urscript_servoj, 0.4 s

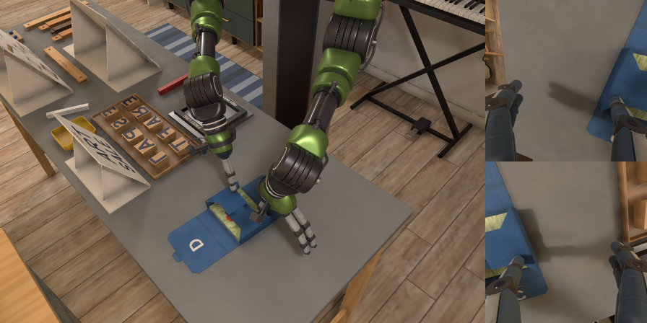R joints -32 0 83 19 -54 144, 418 12 53, -6 -10 -99, -49 -87 12, 126, tips 0 -74 146, 12 74 147, -12 73 147. L joints 6 10 71 25 -91 69, 513 253 57, 6 22 -97, -22 -95 -23, 126, tips 0 76 146, 12 -74 147, -12 -74 147. Torso joints 819. Base. Camera 970 445 845, -56 -37 -74, -51 86 -3
servoj([-0.5522, -0.0053, 1.4438, 0.3359, -0.9454, 2.5063]) # right
rq_move(0) # right
set_thumb([0.000, -0.074, 0.146]) # right
set_index([0.012, 0.074, 0.147]) # right
set_middle([-0.012, 0.073, 0.147]) # right
servoj([0.1118, 0.1792, 1.2460, 0.4385, -1.5853, 1.1972]) # left
rq_move(0) # left
set_thumb([0.000, 0.076, 0.146]) # left
set_index([0.012, -0.074, 0.147]) # left
set_middle([-0.012, -0.074, 0.147]) # left
set_torso([0.819])
set_base([0.000, 0.000, 0.0000])

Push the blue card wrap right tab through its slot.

servoj([-0.5632, 0.0070, 1.4298, 0.3285, -0.9425, 2.5191]) # right
set_thumb([0.000, -0.075, 0.145]) # right
set_index([0.012, 0.074, 0.146]) # right
set_middle([-0.012, 0.074, 0.147]) # right
servoj([0.1074, 0.1745, 1.2587, 0.4297, -1.5871, 1.2052]) # left
set_thumb([0.000, 0.075, 0.146]) # left
